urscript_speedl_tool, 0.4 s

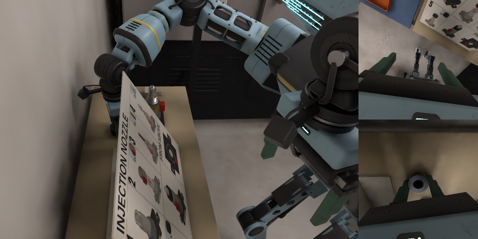R -148 618 678, 1 100 0, -34 0 94, 46. L 187 325 264, 0 100 0, -34 0 94, 110. Base. Camera 636, 5 64 76, 100 -7 0

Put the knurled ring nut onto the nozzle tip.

speedl(in_tool([-0.038, 0.056, -0.169, 0.00, 0.00, -0.18]), a=5) # right
rq_move(170) # right
speedl(in_tool([0.000, 0.000, 0.000, 0.00, 0.00, 0.00]), a=5) # left
rq_move(0) # left
set_base([0.000, 0.000, 0.000])
